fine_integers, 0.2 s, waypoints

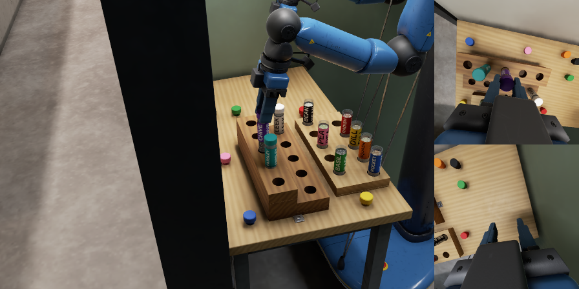R 342 -255 174, 29 -4 -96, -15 -99 0, 44. L 527 192 200, 21 -2 -98, -4 -100 1, 29. Base. Camera 808 1117 832, -14 -79 -60, -97 23 -8
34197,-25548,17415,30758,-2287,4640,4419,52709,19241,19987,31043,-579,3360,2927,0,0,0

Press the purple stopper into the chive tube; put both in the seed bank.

34172,-25571,17405,30758,-2286,4645,4419,52687,19163,19265,31111,-599,3460,2021,-12,1,-1
